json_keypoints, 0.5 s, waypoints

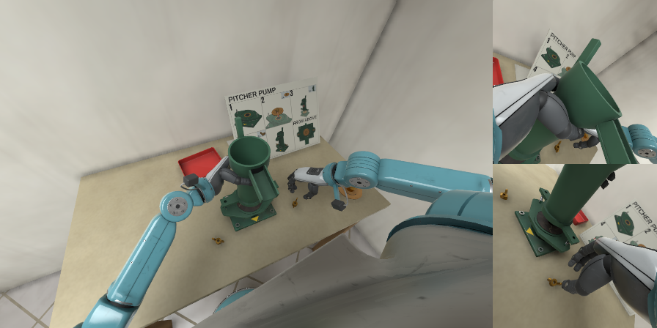R 324 -340 91, 0 0 -100, 93 36 0, 30, tips 15 24 124, 24 69 126, 6 70 125. L 388 -201 234, -42 -91 -1, -90 41 15, 60, tips 1 -11 122, 21 -86 124, 5 -86 125. Base. Head -28 50. Camera 133 -36 612, 57 -30 -77, -46 -89 0
{"right": {"points": [324.8, -339.1, 210.6, 300.9, -348.6, 90.7, 348.0, -330.6, 90.5], "thumb": [15.2, 23.9, 124.5], "index": [24.3, 68.9, 125.7], "middle": [6.4, 69.5, 125.2]}, "left": {"points": [438.1, -92.0, 235.9, 351.7, -184.3, 240.3, 423.5, -217.5, 228.4], "thumb": [0.9, -11.1, 122.0], "index": [21.1, -85.8, 124.4], "middle": [5.3, -86.3, 125.3]}, "base": [0.0, 0.0, 0.000], "head": [-0.482, 0.876]}

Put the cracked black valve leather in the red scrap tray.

{"right": {"points": [323.9, -338.8, 210.7, 300.1, -348.3, 90.8, 347.3, -330.3, 90.6], "thumb": [15.4, 23.6, 124.5], "index": [24.3, 68.7, 125.7], "middle": [6.4, 69.6, 125.1]}, "left": {"points": [437.8, -91.9, 258.9, 358.0, -187.0, 260.6, 415.3, -213.8, 251.7], "thumb": [17.0, -52.8, 113.2], "index": [22.6, -64.0, 122.2], "middle": [5.5, -63.9, 119.6]}, "base": [-0.1, 0.0, 0.000]}
